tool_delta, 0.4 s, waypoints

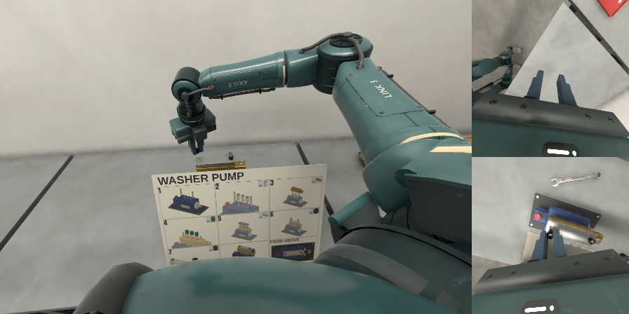R -119 374 410, -8 99 11, 82 0 57, 12. L -541 319 115, 0 100 -1, -50 0 87, 28. Base. Head -30 45. Camera 589, 0 71 71, 100 0 0

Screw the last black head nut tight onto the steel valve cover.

R499500509500500500488 L500500500 B500500500
